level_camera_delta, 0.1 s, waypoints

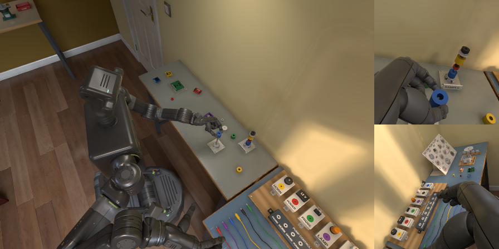R 51 642 94, 65 54 54, 62 4 -78, 96, tips 15 -12 123, 21 106 124, 4 106 125, -13 107 122, -28 104 102. L 166 966 593, 55 62 -55, -71 0 -71, 12, tips 15 -28 124, 15 -65 125, 7 -45 63, -10 -43 56, -22 -42 51. Base. Camera 1962, -1 83 56, 100 1 0

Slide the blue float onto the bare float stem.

R500500501500500500500 L500566501500498500488t501489497i501511497m500500500r500500500l500500500 B500500500
